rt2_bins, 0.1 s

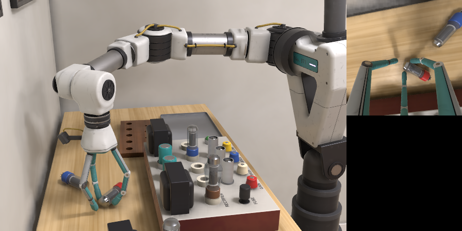R 636 34 21, 0 0 -100, -69 -72 0, 42, tips 0 -28 200, 23 14 200, -24 14 200. Base. Camera 679 944 570, -22 -91 -34, -97 24 -1

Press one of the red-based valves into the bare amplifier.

0 128 128 128 128 128 128 194 128 128 128 128 128 128 128 128 128 128 128 128
